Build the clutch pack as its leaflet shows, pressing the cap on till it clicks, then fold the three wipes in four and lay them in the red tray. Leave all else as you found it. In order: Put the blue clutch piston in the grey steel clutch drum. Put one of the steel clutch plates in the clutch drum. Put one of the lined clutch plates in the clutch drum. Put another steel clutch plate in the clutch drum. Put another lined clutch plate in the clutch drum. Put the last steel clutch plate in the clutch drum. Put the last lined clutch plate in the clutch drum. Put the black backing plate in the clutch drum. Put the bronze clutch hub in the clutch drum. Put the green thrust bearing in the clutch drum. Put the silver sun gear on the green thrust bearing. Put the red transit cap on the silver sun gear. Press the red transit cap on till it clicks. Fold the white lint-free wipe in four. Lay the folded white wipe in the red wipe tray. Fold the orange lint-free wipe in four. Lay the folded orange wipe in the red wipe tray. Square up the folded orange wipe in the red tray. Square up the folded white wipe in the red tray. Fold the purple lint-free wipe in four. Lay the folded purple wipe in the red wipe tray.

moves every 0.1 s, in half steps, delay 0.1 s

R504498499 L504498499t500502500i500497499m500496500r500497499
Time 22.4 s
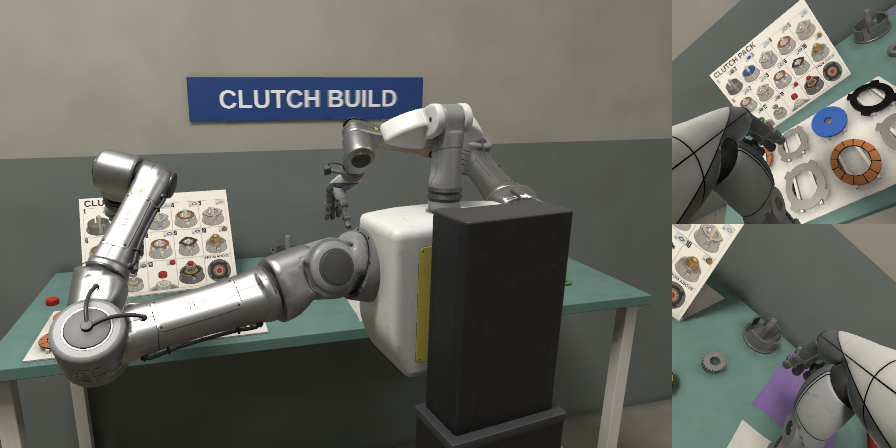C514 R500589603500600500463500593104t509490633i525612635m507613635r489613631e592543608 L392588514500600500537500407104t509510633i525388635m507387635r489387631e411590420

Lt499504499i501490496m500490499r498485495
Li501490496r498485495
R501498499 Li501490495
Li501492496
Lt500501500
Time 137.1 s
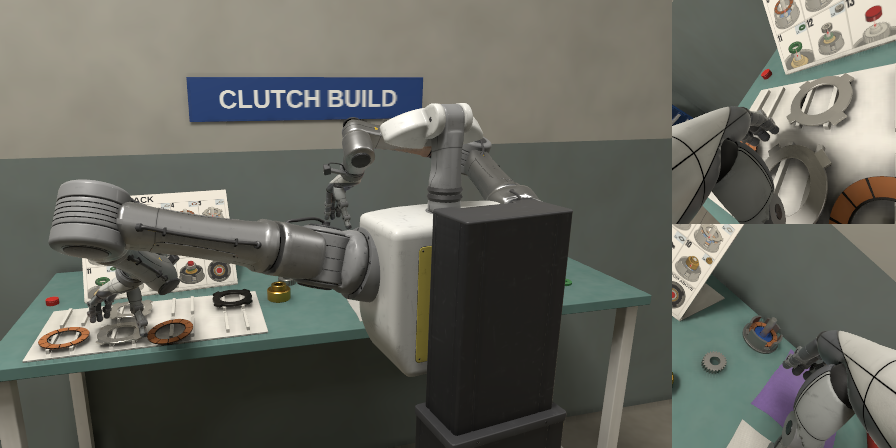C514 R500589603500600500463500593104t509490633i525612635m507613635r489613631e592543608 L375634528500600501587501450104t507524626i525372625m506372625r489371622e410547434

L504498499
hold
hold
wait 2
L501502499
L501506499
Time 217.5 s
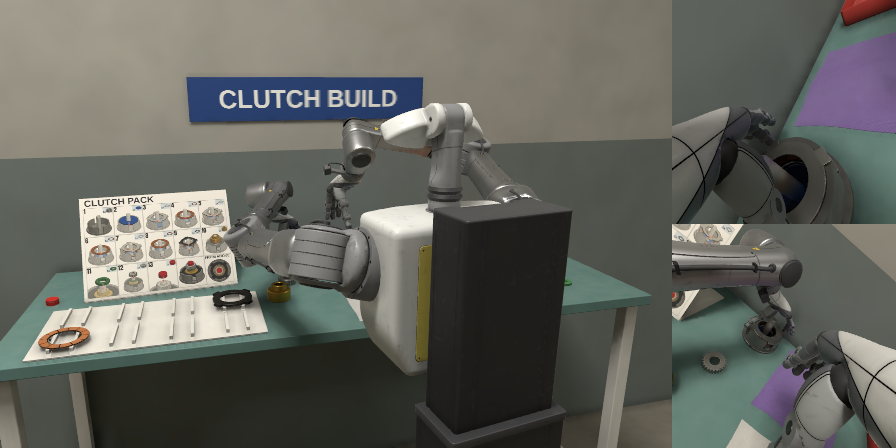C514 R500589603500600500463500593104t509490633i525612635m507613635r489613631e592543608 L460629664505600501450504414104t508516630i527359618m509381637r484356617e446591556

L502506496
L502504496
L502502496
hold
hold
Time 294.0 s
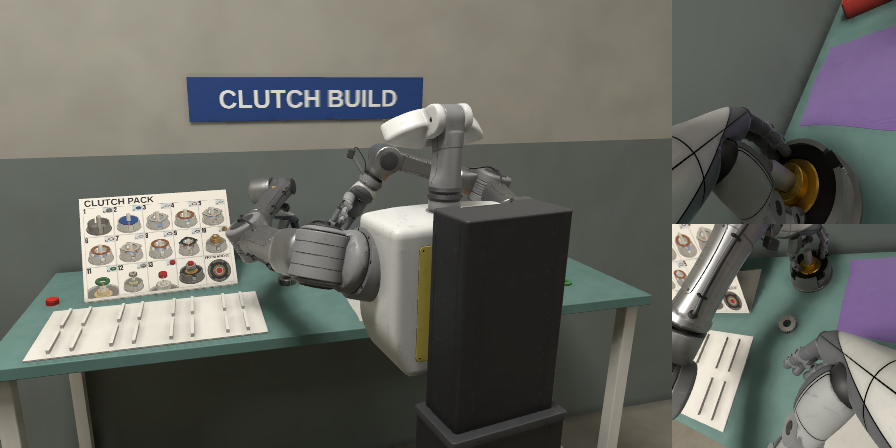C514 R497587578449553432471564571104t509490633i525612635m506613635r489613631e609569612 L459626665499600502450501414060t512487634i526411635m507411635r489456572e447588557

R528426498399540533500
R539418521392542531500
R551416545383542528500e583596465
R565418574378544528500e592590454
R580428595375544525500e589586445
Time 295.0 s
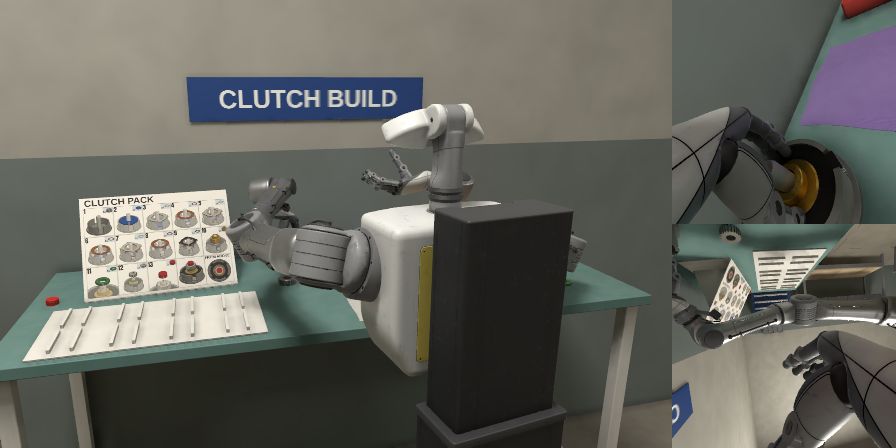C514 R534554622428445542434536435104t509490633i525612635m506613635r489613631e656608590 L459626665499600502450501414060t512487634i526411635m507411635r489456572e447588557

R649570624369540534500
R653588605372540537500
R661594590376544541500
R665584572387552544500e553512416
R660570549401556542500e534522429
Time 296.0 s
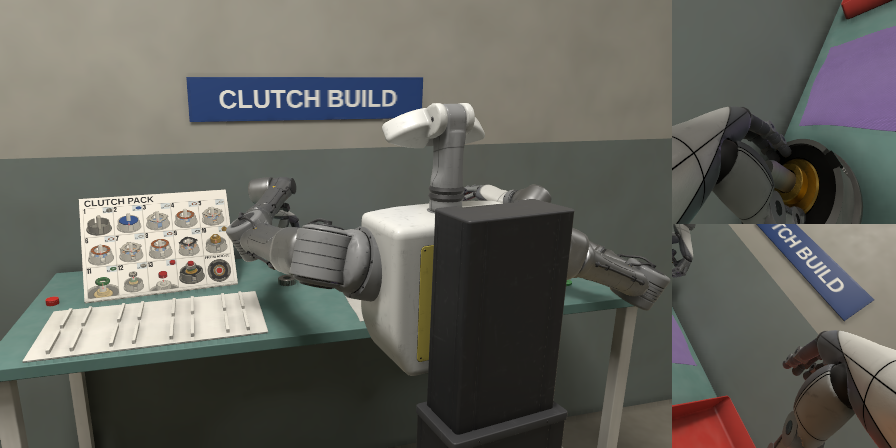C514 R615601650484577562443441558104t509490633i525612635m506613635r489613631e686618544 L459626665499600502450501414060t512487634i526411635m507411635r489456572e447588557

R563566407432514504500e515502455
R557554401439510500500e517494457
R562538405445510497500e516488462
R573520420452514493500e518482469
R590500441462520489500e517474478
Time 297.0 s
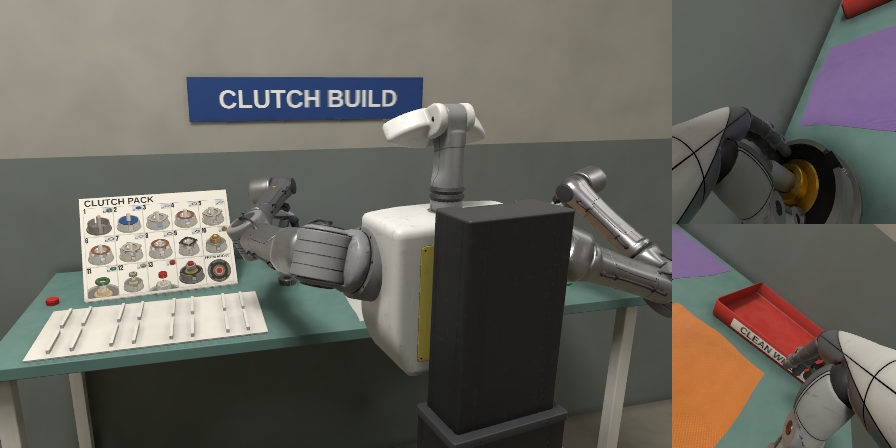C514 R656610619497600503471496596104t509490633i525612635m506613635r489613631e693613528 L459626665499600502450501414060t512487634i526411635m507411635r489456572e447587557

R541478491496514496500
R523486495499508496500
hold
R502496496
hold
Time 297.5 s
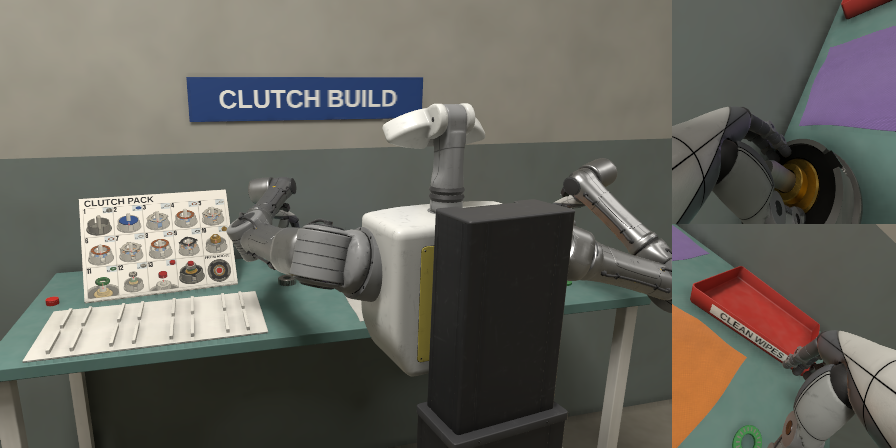C514 R664607617500600500480500598104t509490633i525612635m506613635r489613631e694610527 L459626665499600502450501414060t512487634i526411635m507411635r489456572e447588557

hold
R499498499
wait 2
Rr500491501
Rr499460495
Ri501500500r500434467
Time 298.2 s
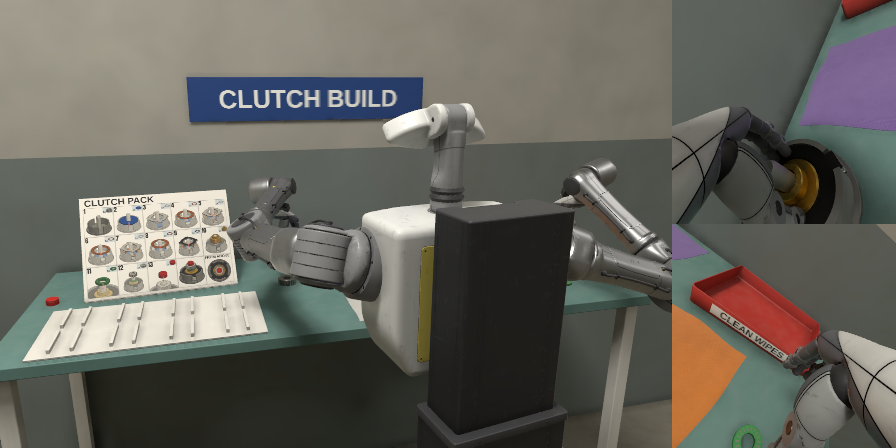C514 R664607617500600500480500598104t509490633i525612635m506613635r489611632e694610527 L459626665499600502450501414060t512487634i526411635m507411635r489456572e447588557

Rr500445446
Rr502473452
Rr501495475
Rr501500491
Rr500501495
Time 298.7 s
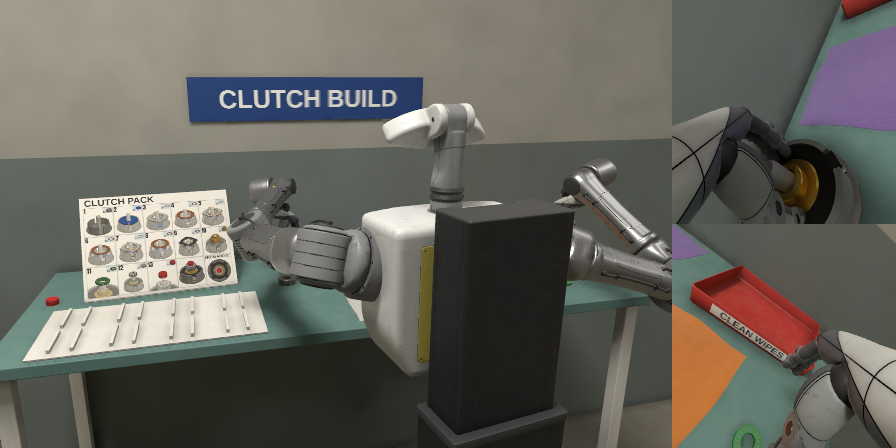C514 R664607617500600500480500598104t509490633i526612635m506613635r489543577e694610527 L459626665499600502450501414060t512487634i526411635m507411635r489456572e447588557

R500498497t501505501i500496501m500496500 L499494496t499504500i499497500m500497500
R502500496t501509501i500492501m500493500r500500498 L499488496t499505500i499495500m500495500
R502506496t502511500i500490500m500490500 L500478497i500496500
R504512496t502510500i500490500m500490500 L502466496
R507518496t502509500i500491499m500489500 L500452494
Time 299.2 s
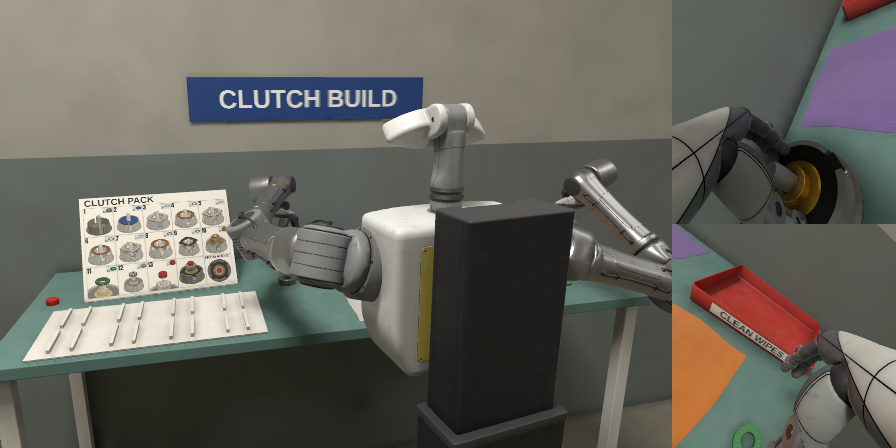C514 R664608617500600500480500598086t510501634i526602636m506604635r489543571e694611526 L459623665499600502450501414069t512491634i526407635m507406635r489456572e447585557

R511522495t501505500i500491500m500489500 L500440494
R513526496t501505500i500496500m500495500 L500440480500496500500
R514530495500500500500t500501500m501500500 L501456452499492499500
R511532495t500512500i500494500m500495500r500500499 L500478428499488499500
R509532495t500501500i500499500m500498500r500500501 L500496417499484499500e425538439
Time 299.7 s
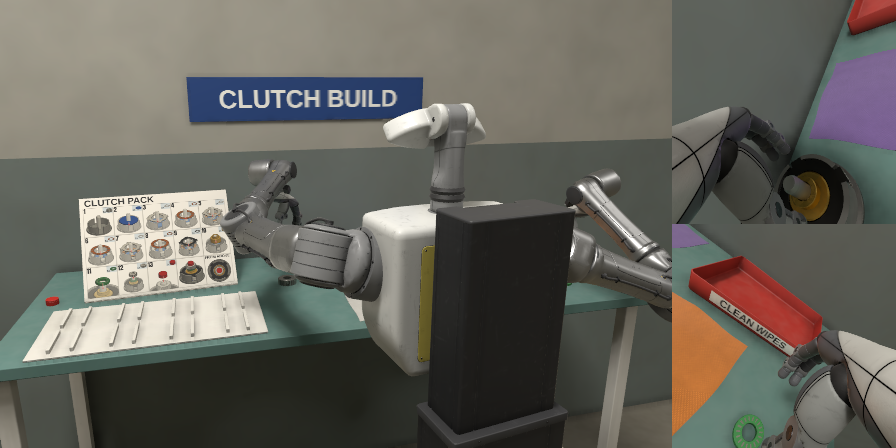C514 R668615617500600500480500598069t512508634i526593636m507594635r489543571e693615523 L459611661499600502452501412069t512492634i526407635m507406635r489456572e441583554

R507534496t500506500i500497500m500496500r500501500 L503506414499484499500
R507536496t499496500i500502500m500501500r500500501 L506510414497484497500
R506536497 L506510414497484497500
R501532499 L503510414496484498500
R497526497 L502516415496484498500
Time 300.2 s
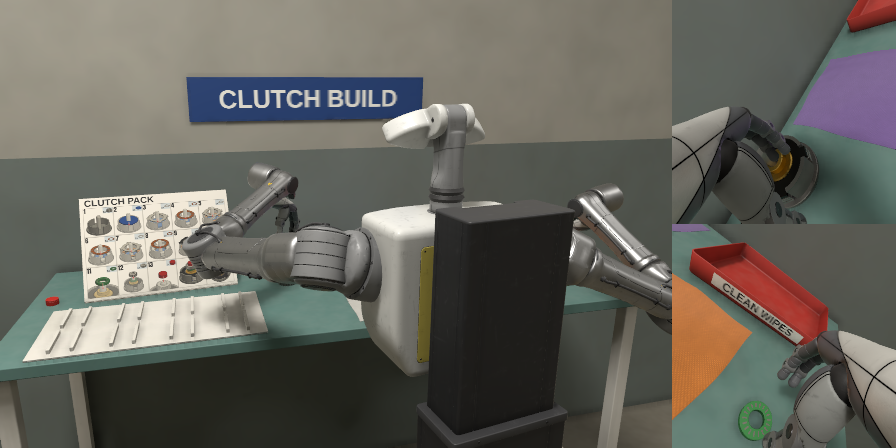C514 R670625616500600500480500598065t512511634i526591636m507591635r489543572e691621518 L461612637499600502467501405069t512492634i526407635m507406635r489456572e421595534

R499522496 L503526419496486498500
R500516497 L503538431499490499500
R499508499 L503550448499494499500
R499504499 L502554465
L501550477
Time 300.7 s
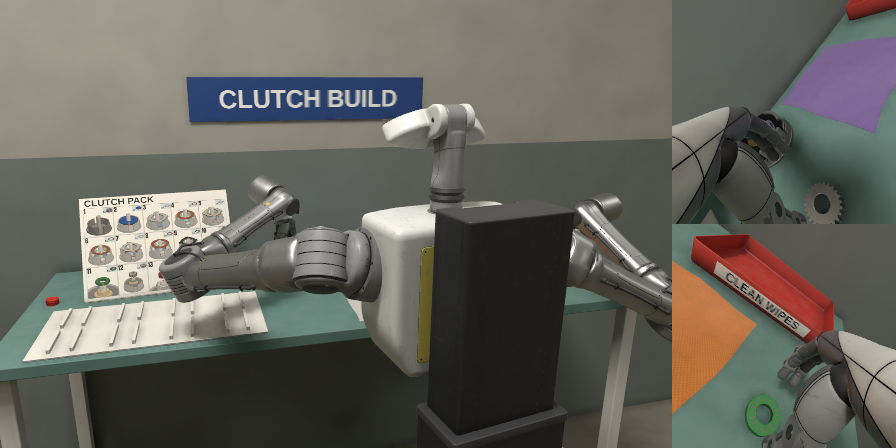C514 R670630616500600500480500598065t512510634i526592636m507591635r489543572e690623517 L461621620500600501477501403069t512492634i526407635m507406635r489456572e415604522

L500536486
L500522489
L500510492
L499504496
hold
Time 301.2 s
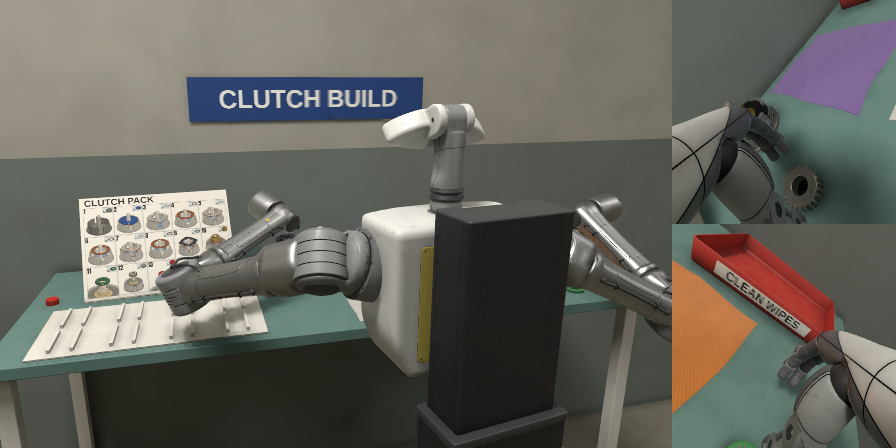C514 R670631616500600500480500598065t512510634i526592636m507591635r489543572e690623517 L462629617500600500477500403069t512492634i526407635m507406635r489456572e415607519

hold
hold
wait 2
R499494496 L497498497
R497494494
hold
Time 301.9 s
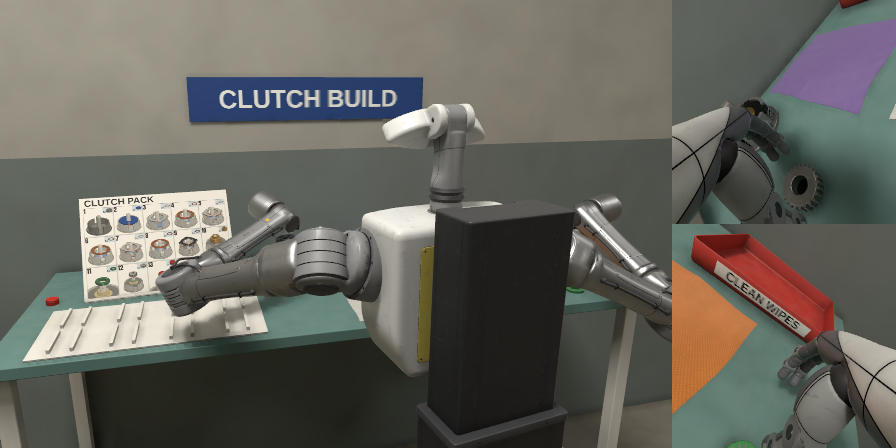C514 R670630616500600500480500598065t512510634i526592636m507591635r489543572e690623517 L461629617500600500477500403069t512492634i526407635m507406635r489456572e414607519

hold
R500498497 L499498499
Rt500501500i500499500m500498500 Lt500498500i500502500m500502500
R500498494500498500500t500504500i500498500r500500499 L499500499t500496500
R500498492500496500500t501515499i499493500m500493499r500500497 Lt501489500i499505500m500505500r500500498
R500498489500494500500t500501500i500500499m500499500r500500499 L500502497t500498500i500501500m500501500r501500500
R500498483500492500500i500501500m500501500r500500501 L500504497t500503500i500499500
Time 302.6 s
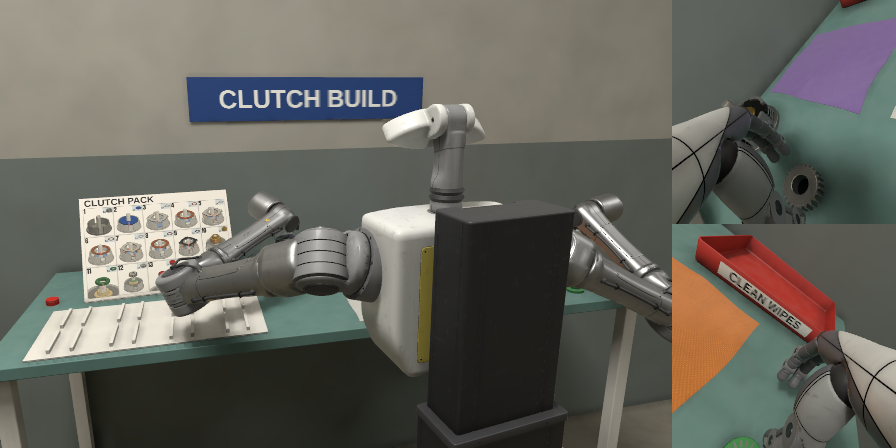C514 R670630615500600500478500598053t513518634i525587636m507587635r489543570e690623516 L461629617500600500477500403059t513485634i525410635m507410635r489456571e415607519

R502498476501488501500 L501506499r500500501
R502498470501484501500 L501508499
R504498466501482499500 L501508499503500500500t500501500
R504498466500480500500 L500510500
R502500465501480501500 L501510499
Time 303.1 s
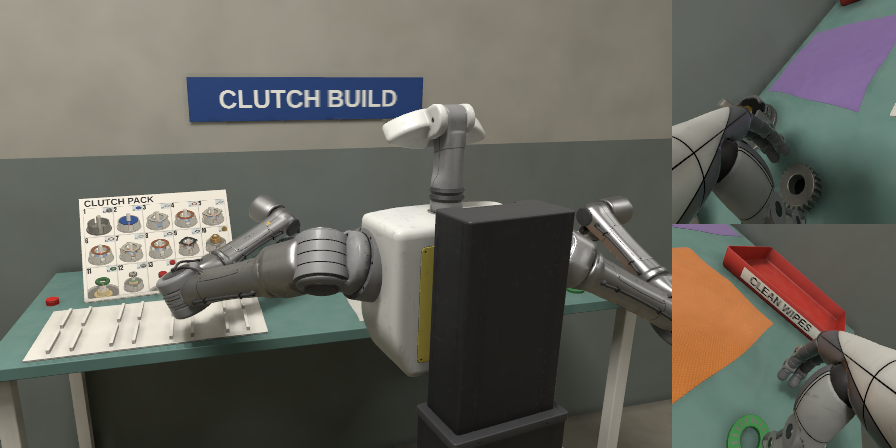C514 R671631608500600501463499593061t512512634i525590636m507589635r489543572e690624509 L462632618500600501477501403065t512490634i526408635m507409635r489456571e415609519

R504500466501480501500 L500512497501500499500
R504506469500482500500 L500512497
R503514472500486500500 L499510499
R502522484 L499510499
R499524493 L499510499
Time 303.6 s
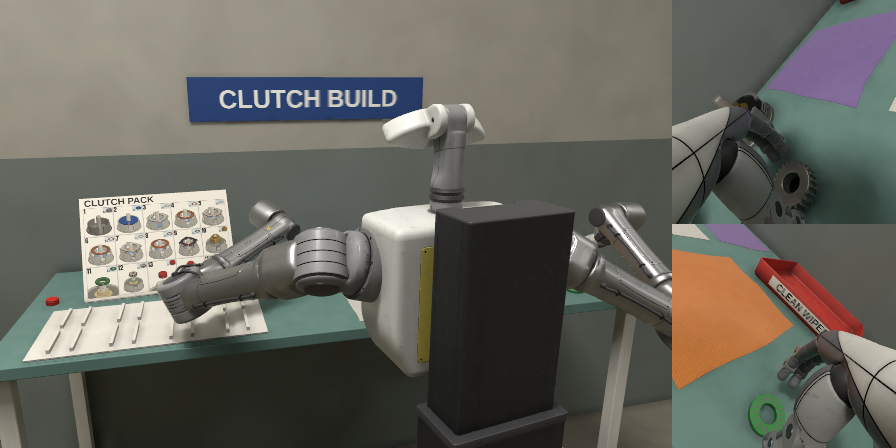C514 R672634601499600502451498587061t512512634i525590636m507589635r489543572e689625503 L462635618500600502477502403065t512490634i526408635m507409635r489456571e416611518

R499522496 L499510499
R500516497 L500510497
R500508497 L499508496
R499502499 L499506496
R499500499500498500500
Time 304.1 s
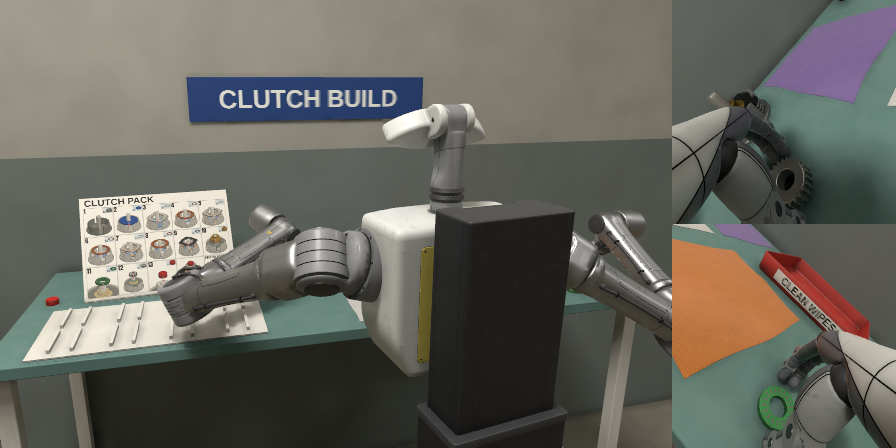C514 R672638601499600502451498587061t512512634i525590636m507589635r489543572e687627501 L462637618500600502477502403065t512490634i526408635m507409635r489456571e416612518

R499500499 L499502499
R500500497500500500500
hold
hold
hold
R499502499
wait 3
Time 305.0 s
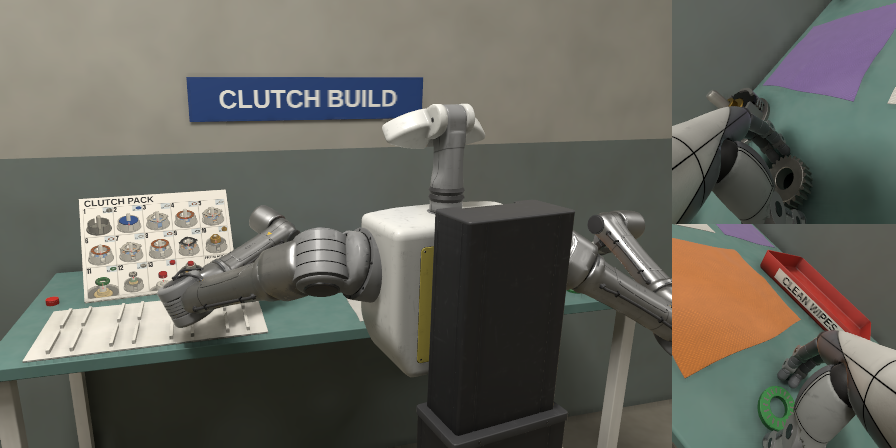C514 R672638601499600501450499587061t512512634i525590636m507589635r489543572e688627502 L462638618500600502477502403065t512490634i526408635m507409635r489456571e416613517

R500502497t501503500i500497500m500497500 Lt501496500i500504500m500503501
Rt501505500i500495500m500495500 Lt501495500i500505500m500505500
Lt501495500i500505500m500505500
Ri500495500m500495500 Lt501496500i500505500m500505500
Ri500495500m500495500 Lt501496500i500505500m500505500
Rt501505500i500495500m500495500 Lt501496500i500505500m500505500
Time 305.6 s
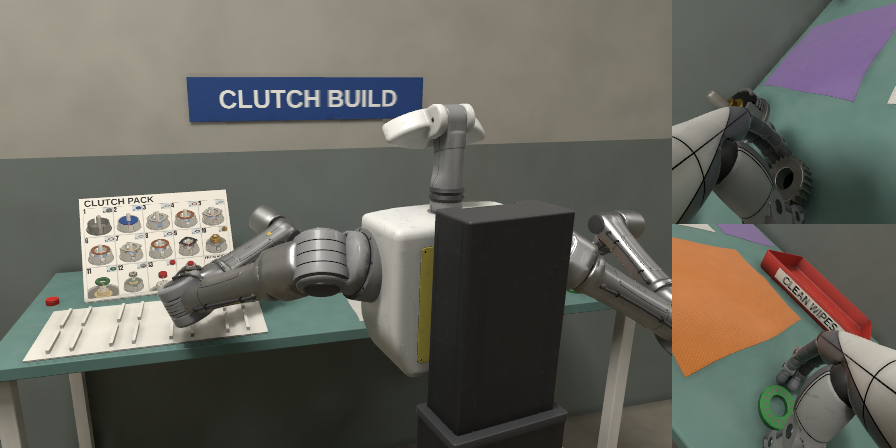C514 R672638601499600501450499587054t512513634i525584636m507583635r489543572e688627502 L462638618500600502477502403053t513484634i526415635m507415635r489456571e416613517

Ri500494500m500495500 Lt500499500i500501500m500501500
Ri500494500m500495500 Lt501487498i499506499m500506498r500500498
Rt501506500i500494500m500495500 Lt502474495i499512498m500512497r500500497
Ri500494500m500495500 Lt503466491i498517497m499516495r500500497
Rt500502500i500494500m500495500 Lt503467492r500500497
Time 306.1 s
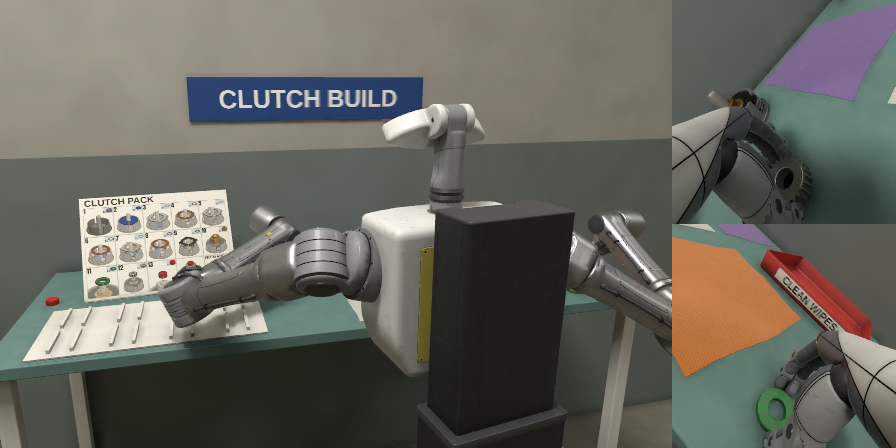C514 R672638601499600501450499587046t512513634i525575636m507576635r489543572e688627502 L462638618500600502477502403049t513482634i526417635m507416635r489456569e416613517

Rt501509499i500496499m500498499r500500499 Lt503466491i498518496m499518495r500500497
Rt502523496i499491497m500493497r500500497 Lt503466491r500500497
Rt503536492i498485495m500488495 Lt503466491r500500497
Rt504538491i498485495m499486495r500500497 Lt503466491r500499497
Rt504538490i498482494m499484494r500500497 Lt503465491r500499497
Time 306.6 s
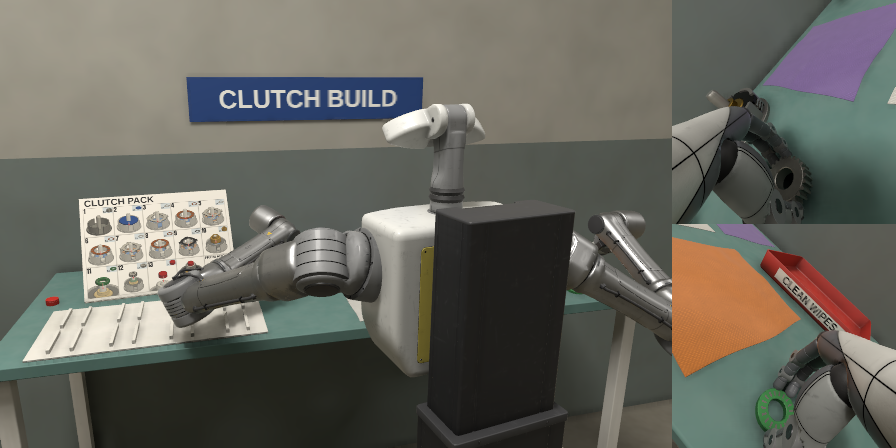C514 R672638601499600501450499587042t513516634i526573635m507574635r489543569e688627502 L462638618500600502477502403048t513482634i526418635m506417635r489456564e416613518

Rt504538491i498482495r500500497 Lt503465491r500499497
Rt503537491r500500497 Lt502465491r500499498
Rt503537491r500501497 Lt502465491r500499498
Rt503538490r500501497 Lt502465491r500498499
Rt503538490r500501497 Lt502466491
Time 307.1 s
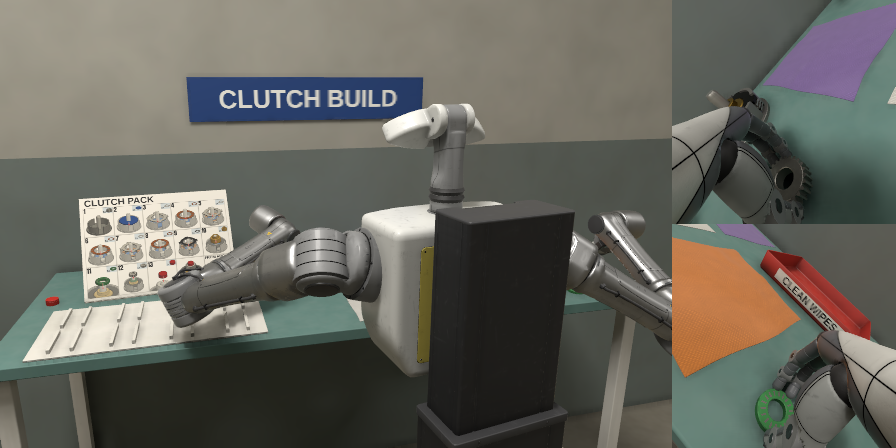C514 R672638601499600501450499587041t513516634i526573635m506573635r489544564e688627502 L462638618500600501477501403048t513482634i526418635m506417635r489454561e416613518

Rt503538490r500501497 Lt502466490m500517495
Rt503537490 Lt502466491
Rt503537490r500501499 Lt502466491
Rt503537490r500501499 Lt502466491
Rt503537490i497482494 Lt502466491
Rt503532493i497484495m500487496 L500496497t502466491
R499500499t502526495i497487496m500490497r500500501 L500494497t502466491
R499494499t501520497i498490497m500493498r500500502 L499492499t502465491
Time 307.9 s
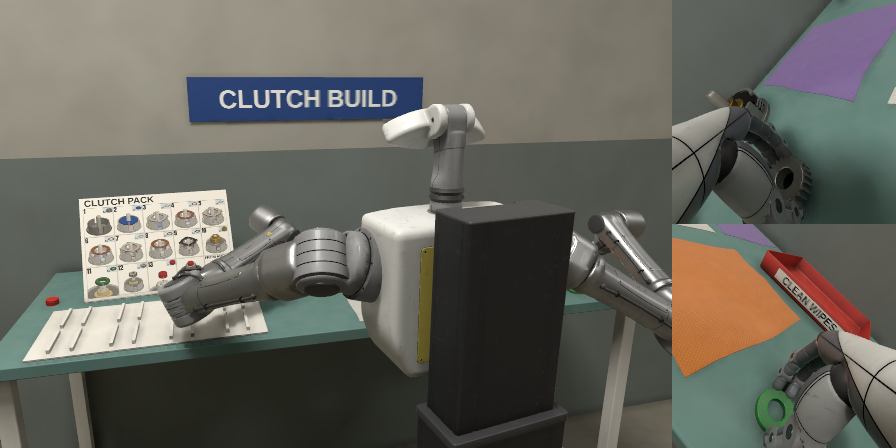C514 R672638601499600501450499587041t513516634i526573636m506573635r489546560e688627502 L462638618500600501477501403048t513482634i526418635m506417635r489453560e416613518

R499490499t501514498i499493498m500495498r500499503 L499488499t502465491
R497490497t500508499i500496499m500497499r500499504 L499486499t501465491
R499488496t500505500 L500484497t501465491
R500486497t500507500i499497500r500499503 L500482497t501465490
R500486497t501511499i499494499m500495499 L500486497t501465490
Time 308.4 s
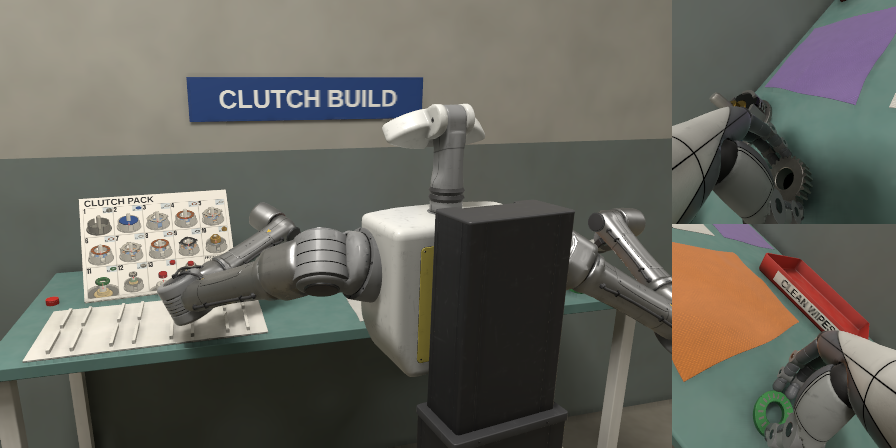C514 R672636601499600502450498587035t514521634i526571635m507572634r489545565e688626502 L462635618500600502477502403048t513482634i526418635m506417635r489453560e416611518

Rt501512498i499492499m500494499 L500490497t501465491
R497494497t501514497i499491498m500493498 L500492497t501465491i498518497
Rt501516497i499491498m500493498r500500499 Lt501465491
R500496497t502518497i499491498m500493498 Lt501465490
Rt502519496m500492498 Lt501465490
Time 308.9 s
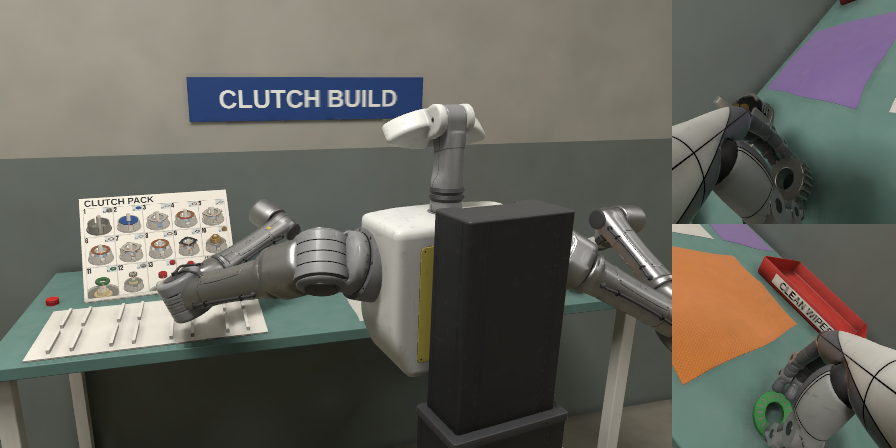C514 R672634601499600502450498587033t514520634i526570636m507570635r489544566e689625503 L462634618500600502477502403048t513482634i526418636m506417635r489453560e415611518

Rt502520496i498490498 Lt501465490
Rt502522495i498490497m499492497r500501499 Lt501465490
R497502497t503523495i498489497m499491497 Lt501465490
R497506497t503524494i498489496 Lt501465490
R500506497t503525494i498488496m500490496r500500499 Lt501465490
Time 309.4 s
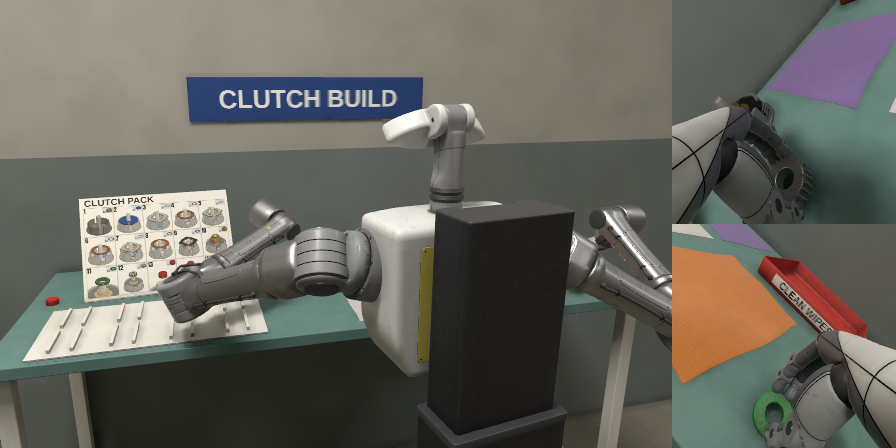C514 R672635601499600502450498587033t514520634i526569636m506570635r489545564e689625502 L462634618500600502477502403048t513482634i526418636m506417635r489453560e415611518

R500506497t503526493 Lt500465490
R500506497t503528493i498487496 Lt500465490
R499504499t504529493m499489496r500500499 Lt500465490
R499502499t504530492i498486496 Lt500465490m500517496
R500504497t504531491i498486495r500501499 Lt500465490
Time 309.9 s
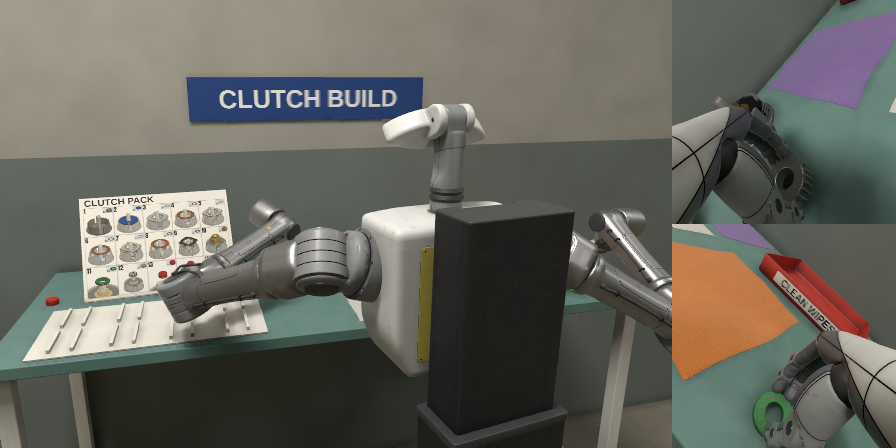C514 R672637601499600502450498587033t514520634i526569636m506569635r489545563e688626502 L462634618500600502477502403048t513482634i526418636m506417635r489453560e415611518

Rt504532491i498485495m500488495 Lt500466490
Rt504533490r500501499 Lt500466490m500517495
Rt503533490i497484494m500486494 Lt500466490i498518496
Rt503532490i497486495m499484493r500500499 Lt500466490
Rt502528492i497489496m500487494 Lt500466490
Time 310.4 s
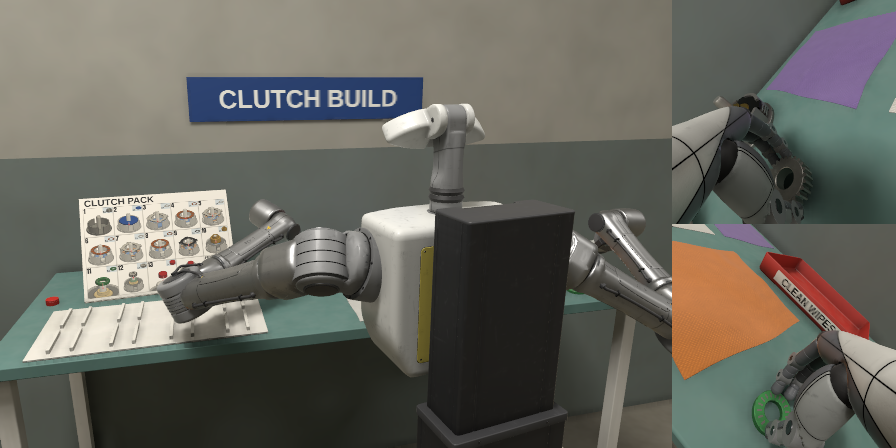C514 R672637601499600501450499587030t514523634i526567635m507571636r489546562e688626502 L462634618500600502477502403048t513481634i526418636m507417635r489453560e415611518

Rt500513497i499503499m500500498r500498504 Lt500466490
Rt499495500i501518501m501515500r500497507 Lt500466490
R499502499t498488500i501520501m500520500r500498508 Lt500466490
Rt497484500i500523500m500518500r500499506 Lt500466490
Rt497484500i499510499m500508500 Lt500466490
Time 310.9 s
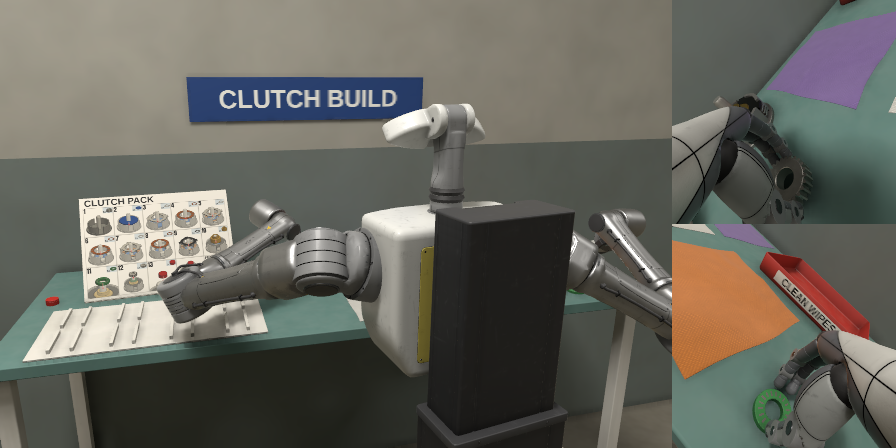C514 R672637601499600501450498587049t514520634i526584636m507587635r489543569e688626502 L462634618500600502477502403048t513481634i526418636m507417635r489453560e415611518

Rt498488500 Lt500466490
Rt500498500i500499500 Lt500466491
Rt500503500 Lt500466491
Rt501505500 Lt500466490
Lt500466490
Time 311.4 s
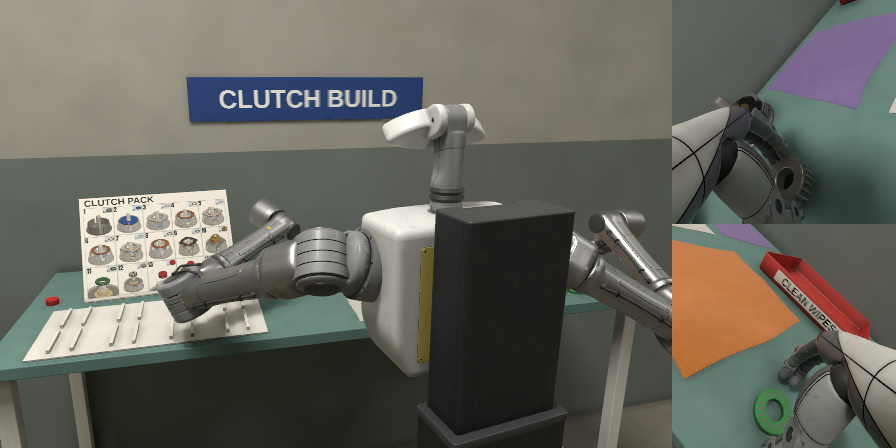C514 R672637601499600502450498587067t512508634i526591635m507591635r489543571e688627502 L462634618500600502477502403048t513482634i526418636m507417635r489453560e415611518

Lt500466490
Lt500466490
Lt500466490
Lt500466490
R499498496 Lt500466491
R499498493 Lt500466491
R500500492 Lt500466490
R500502492e494508500 Lt500466490
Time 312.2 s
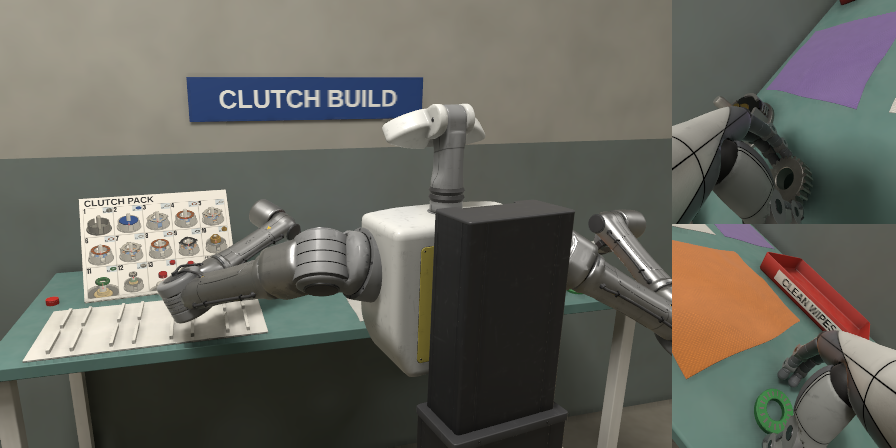C514 R672638600499600502450498587064t512511634i526591635m507591635r489543571e688627501 L462634618500600502477502403048t513482634i526418636m507417635r489453560e415611518

R500502494 Lt499466490
R499502496 Lt499466491
Lt499466491
Lt499466490
Lt499466490
Lt499466490
Lt499466491
Rt501504500i500496500m500496500 Lt499466491
Rt501505500i500495500m500495500 Lt499466491
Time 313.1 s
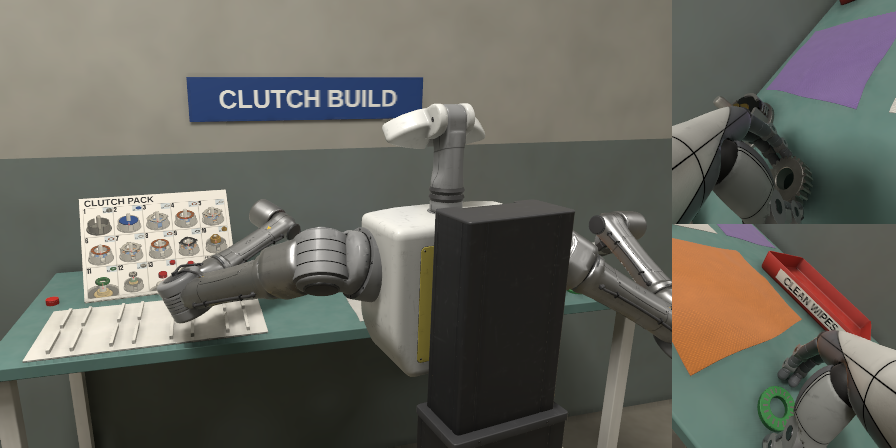C514 R672638600499600501450498587064t512511634i526591635m507591635r489543571e687628501 L462634618500600502477502403048t513482634i526418636m507417635r489453560e415611518

Ri500495500m500495500 Lt499466490
Rt501505500i500495500m500495500 Lt499466490
Rt501505500i500495500m500495500 Lt499466490
Ri500495500m500495500 Lt499466491
Rt501505500i500495500m500495500 Lt499466491
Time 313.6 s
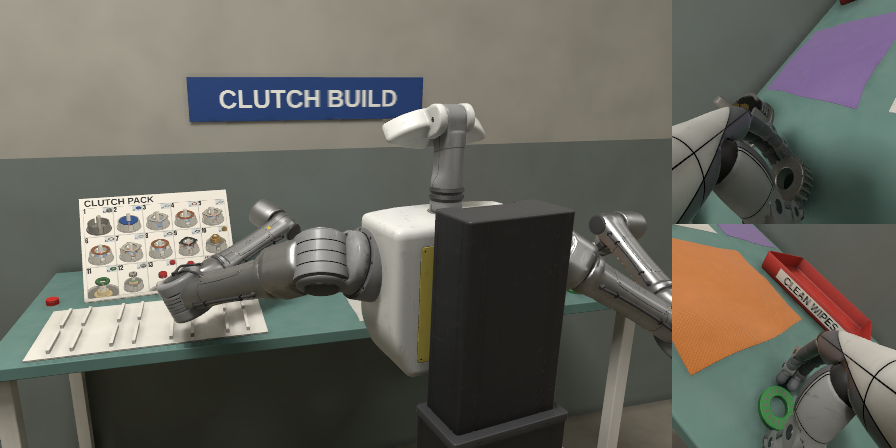C514 R672638599499600501450498587052t513515634i526582635m507582635r489543571e687628501 L462634618500600502477502403048t513482634i526418635m507417635r489453560e415611518

Rt501505500i500496500m500495500 Lt499466491
Ri500496500m500495500 Lt499466491
Rt501505500i500496500m500499500 Lt499466491
Rt500501500i500496500 Lt499466490
Rt500505500i500499500m500497499 Lt499466490
Rt501509499i499498499m500495498r500501497 Lt499466491
Rt501511499m500495498r500500497 Lt499466491
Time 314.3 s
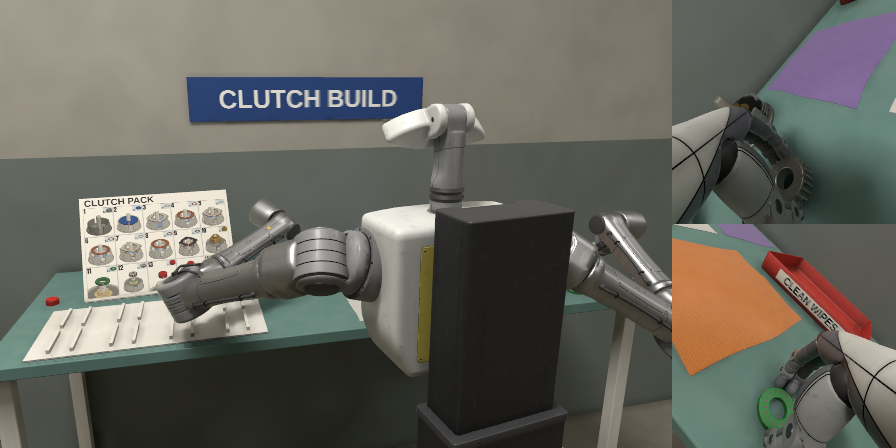C514 R672638600499600501450498587045t513516634i526576636m507578636r489543571e687628501 L462634618500600502477502403048t513482634i526418635m507417635r489453560e415611518

Rt501511499i499496499m500495499r500500497 Lt499466491
Rt501510499r500500497 Lt499466491
Rt501510499r500500497 Lt499466491
Rt501510499r500500497 Lt499466491
Rt501510499r500501497 Lt499466491
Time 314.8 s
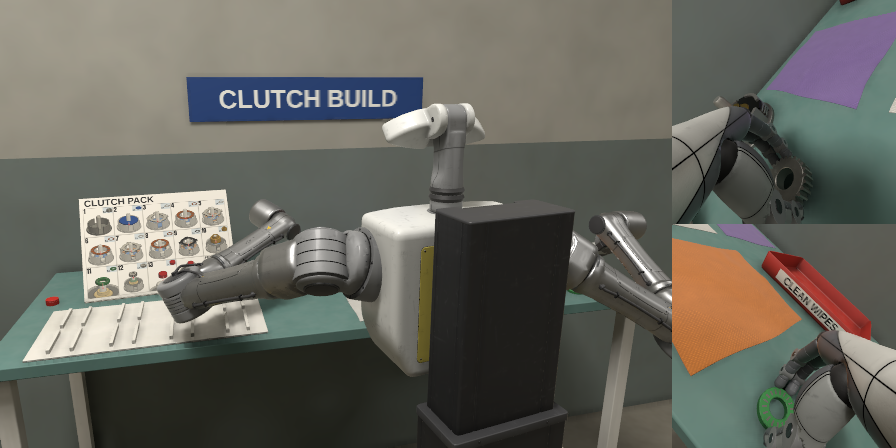C514 R672638599499600501450498587044t513517634i525576635m507577635r489544566e687628501 L462634618500600502477502403048t513482634i526418635m507417635r489453560e415611518

Lt499466491
Rt500510499r500501497 Lt499466491
Rt500510499 Lt499466491
Rt500510499r500501498 Lt499466491
Rt500510499i500497500 Lt499466491
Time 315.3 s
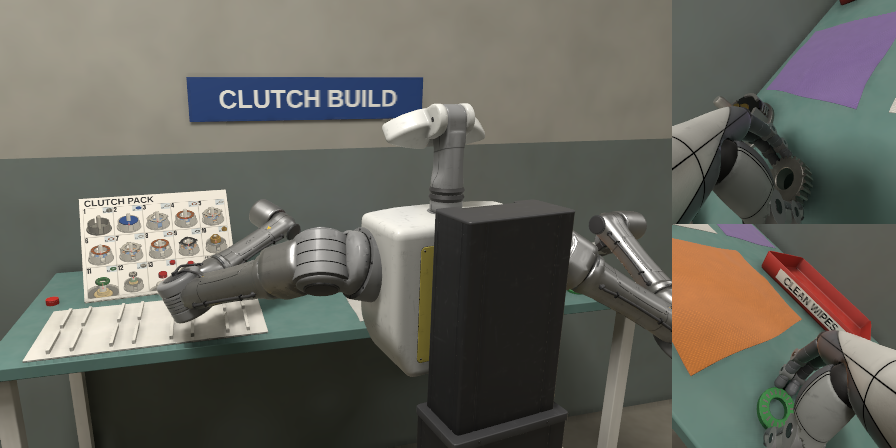C514 R672638599499600501450498587044t513517634i525576635m507577635r489545562e687628501 L462634618500600502477502403048t513482634i526418635m507417635r489453560e415611518

Rt500510499r500501499 Lt499466491
Rt500510499r500501499 Lt499466491
Rt500510499 Lt499466491
Rt500510499 Lt499466491
R499498499t500510499 Lt499466491
R499496499t500510499 Lt499466491
R499492499t500510499 Lt499466491
R500490497t500510499 Lt499466491
R500488497t500510499i500496499 Lt499466491
R500488497t500509499 Lt499466491
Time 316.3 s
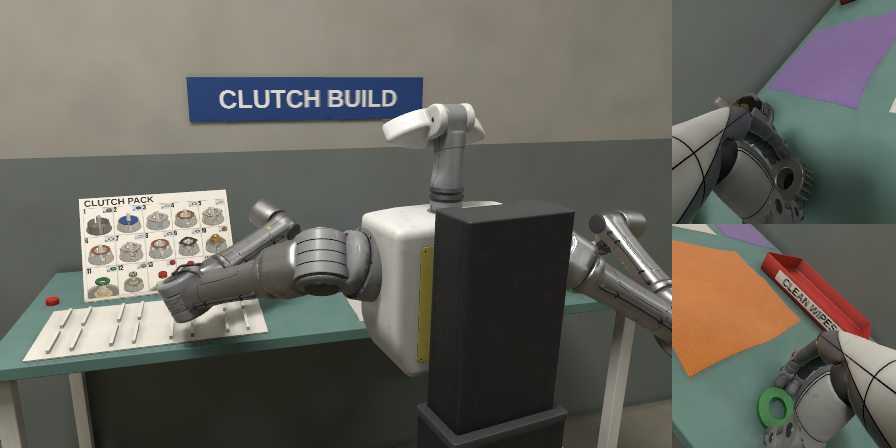C514 R672637600499600502450498587044t513517634i526577636m507577636r489546560e687627501 L462634618500600502477502403048t513482634i526418635m507417635r489453560e415611518

R499488496t500509499 Lt499466491
R499488496t500510499 Lt499466491
R499488499t500510499 Lt499466491
R499490499t500510499 Lt499466491
Rt500510499 Lt498466491
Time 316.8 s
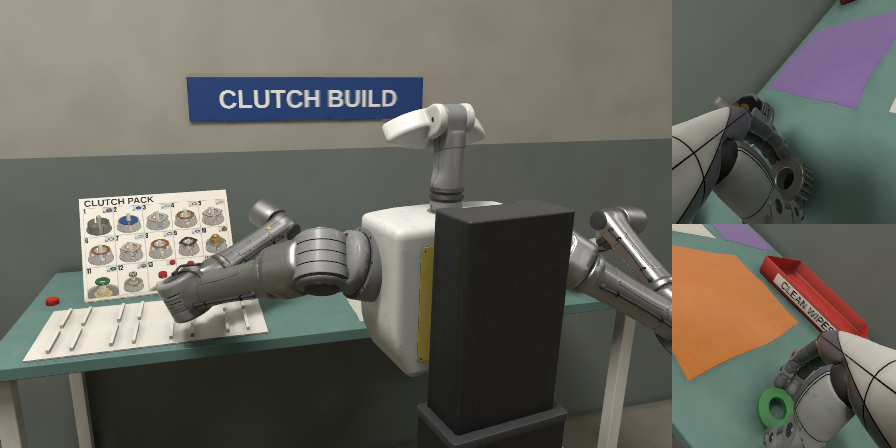C514 R672635600499600502450498587043t513517634i526576635m507577636r489546560e688626502 L462634618500600502477502403048t513482634i526418635m507417635r489453560e415611518

R500496497t500509499 Lt498466491
R500496497t500509499 Lt498466491
Rt500510499 Lt498466491
Rt500510499 Lt498466491
Rt500510499 Lt498466491
R497494497t500509499 L497496497t498466491
R494488497t500509499 L497494497t498466491
R489478500t500510499 L497488494t498466491
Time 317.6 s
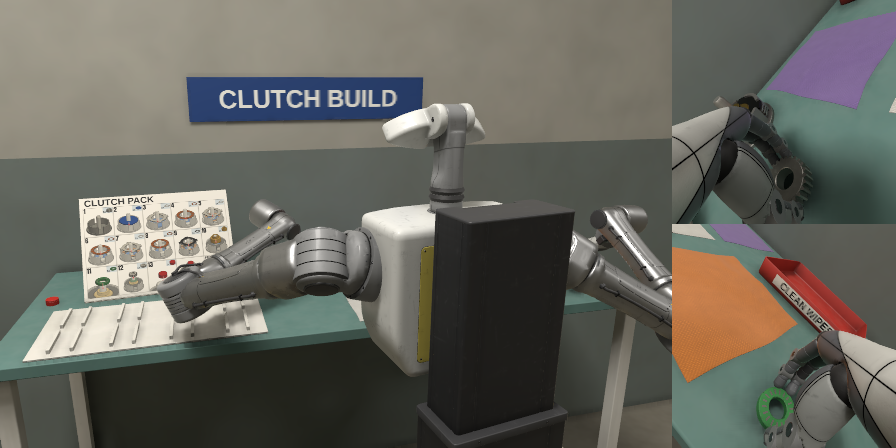C514 R672634600499600502450498587043t513517634i526576635m507577636r489546560e688626502 L462634618500600502477502403048t513482634i526418635m507417635r489453560e415611518

R483466502t500510499 L496482493t498466491
R474452502t500510499 L495474491t498466491
R463440505t500510499 L493468490t498466491
R449438510500498500500t500509499 L490464487500498500500t498466491
R432446515500496500500t500509499 L489464486t498466491
